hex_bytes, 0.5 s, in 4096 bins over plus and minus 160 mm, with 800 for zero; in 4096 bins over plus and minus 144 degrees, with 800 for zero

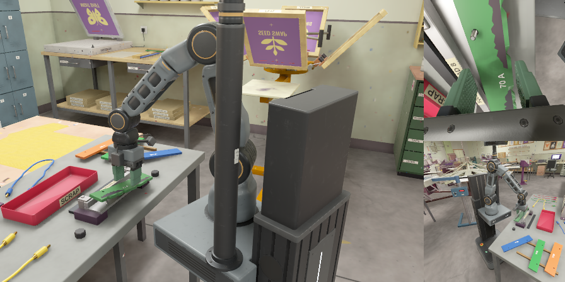R -253 513 970, -2 100 -5, 89 0 -46, 53. Base. Camera 586, 0 37 93, 100 -1 0

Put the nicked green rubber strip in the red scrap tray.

93381091D7FE8218016FE800800800
